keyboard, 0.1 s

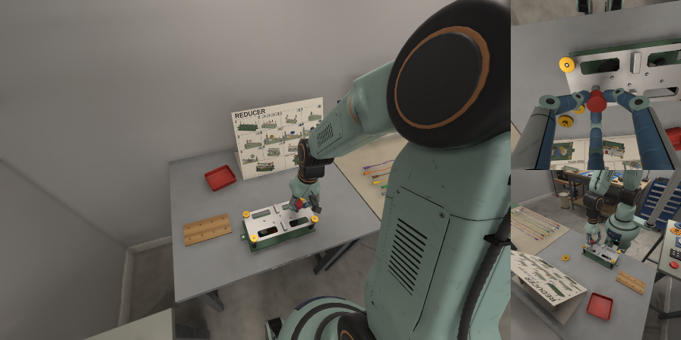R 153 596 359, 0 100 0, -95 0 33, 22, tips 0 -18 145, 16 10 146, -16 10 146. Base. Camera 715, 0 76 65, 100 0 0

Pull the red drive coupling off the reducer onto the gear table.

> d8 w1 e10 x2
